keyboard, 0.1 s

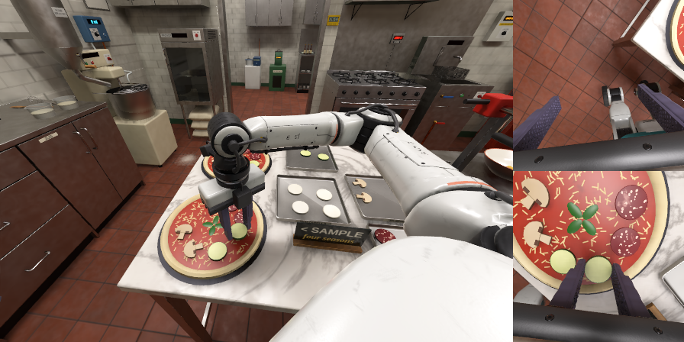R -47 394 271, 0 100 0, 82 0 57, 43. L -350 233 22, 0 100 0, 80 0 61, 128. Base. Head -37 38. Camera 445, 0 61 79, 100 0 0

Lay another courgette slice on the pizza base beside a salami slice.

R> f7 x1
